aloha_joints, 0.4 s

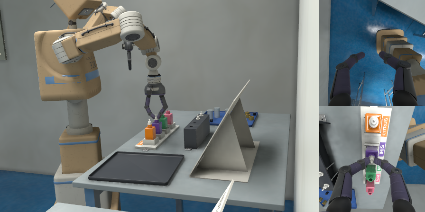R joints 110 26 -121 109 -63 10 14, 372 -219 962, 0 0 -100, -92 40 0, 7, tips 0 -12 145, 0 11 146. L joints 153 52 -127 136 -76 35 -104, 268 334 1122, 0 0 -100, 0 -100 0, 34, tips 0 26 146, 0 -25 147. Torso joints 558. Base. Camera 284 -1819 1357, 6 97 -21, 100 -8 -5
[2.672, 0.910, -2.217, 2.369, -1.333, 0.616, -1.821, 0.27, 0.000, 0.026, 0.146, 0.000, -0.025, 0.147, 1.927, 0.449, -2.116, 1.895, -1.106, 0.173, 0.245, 0.06, 0.000, -0.012, 0.145, 0.000, 0.011, 0.146, 0.558, 0.000, 0.000, 0.000]

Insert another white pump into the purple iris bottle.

[2.671, 0.909, -2.217, 2.369, -1.333, 0.616, -1.821, 0.27, 0.000, 0.026, 0.146, 0.000, -0.025, 0.147, 1.925, 0.449, -2.117, 1.896, -1.104, 0.171, 0.246, 0.17, 0.000, -0.020, 0.145, 0.000, 0.020, 0.146, 0.558, 0.000, 0.000, 0.000]
